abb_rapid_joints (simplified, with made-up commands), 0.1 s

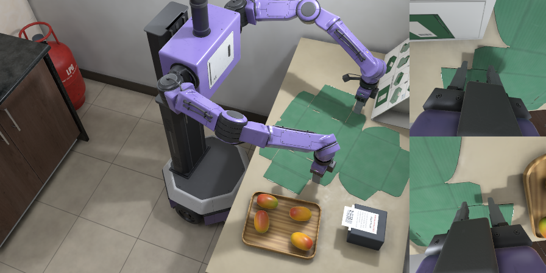R joints 100 19 55 60 -39 -77 57, 629 -147 849, 0 9 -100, -5 -100 -9, 46. L joints 103 21 42 52 -24 -77 33, 652 246 849, 0 -9 -100, -5 -99 9, 46. Torso joints 721. Base. Camera 786 -1059 2251, -36 49 -79, 86 51 -7
T_ROB_R: MoveAbsJ [99.9,19.1,55.5,60.5,-38.7,-77.5,56.5], v10, fine, tool0;
T_ROB_R: g_MoveTo 46.4;
T_ROB_L: MoveAbsJ [102.7,21.3,41.7,51.9,-23.8,-76.5,33.0], v10, fine, tool0;
T_ROB_L: g_MoveTo 46.4;
Set_torso [720.5];
Set_base [0.0,0.0,0.0];

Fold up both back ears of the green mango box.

T_ROB_R: MoveAbsJ [98.0,18.1,55.3,58.7,-39.2,-76.3,55.5], v80, fine, tool0;
T_ROB_L: MoveAbsJ [100.7,20.6,41.7,50.3,-24.0,-75.5,32.0], v80, fine, tool0;
Set_base [0.1,0.0,0.0];
